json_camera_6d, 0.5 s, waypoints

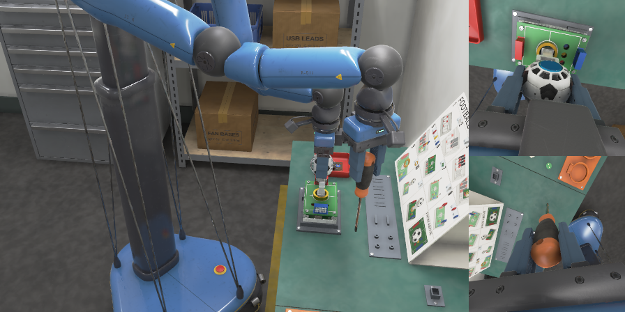R 255 28 1052, 3 80 59, -91 27 -32, 33. L 232 26 1437, 3 80 59, -15 59 -79, 60. Base. Camera 1045, -3 -80 -60
{"right": {"position": [0.255, 0.028, 1.052], "rotation": [0.413, 0.532, -0.740, -0.910, 0.267, -0.316], "gripper": 0.033}, "left": {"position": [0.232, 0.026, 1.437], "rotation": [0.989, 0.064, -0.135, -0.146, 0.591, -0.794], "gripper": 0.060}, "base": [0.000, 0.000, 0.000]}

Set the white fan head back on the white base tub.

{"right": {"position": [0.254, 0.028, 1.052], "rotation": [0.413, 0.531, -0.740, -0.910, 0.267, -0.316], "gripper": 0.000}, "left": {"position": [0.233, 0.033, 1.444], "rotation": [0.989, 0.063, -0.135, -0.146, 0.589, -0.794], "gripper": 0.055}, "base": [0.000, 0.000, 0.000]}
